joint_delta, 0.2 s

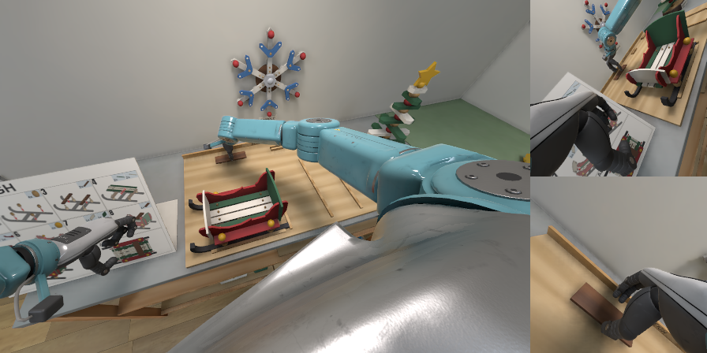R joints 68 23 -77 54 35 -57 65, 656 -237 50, -1 0 -100, 94 -34 0, 47, tips 15 16 125, 24 77 126, 7 78 125. L joints 69 61 -79 130 57 -55 28, 398 157 166, 0 -1 -100, -70 71 0, 27, tips 16 -18 107, 16 -76 108, 6 -43 74. Torso joints 366. Base. Head -35 52. Camera 111 -43 595, 51 -35 -79, -57 -82 0

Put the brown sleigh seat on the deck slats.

R495507499514494506505500t500500500i500500500m500500500 Lt500500501i499500500m500500500
